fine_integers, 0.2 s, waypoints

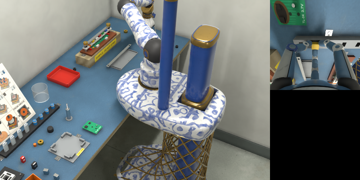R 362 -501 47, 0 1 -100, -86 50 0, 21, tips 0 -18 147, 17 11 147, -15 8 146. Base. Camera -530 1265 1275, 37 -67 -64, -87 -48 0
36216,-50131,4690,-15637,27194,51,2070,0,-1789,14685,1723,1051,14688,-1476,840,14639,0,0,0

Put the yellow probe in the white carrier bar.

36028,-49791,7524,-15637,27193,52,574,0,-996,14349,747,386,14232,-746,412,14241,12,7,-8
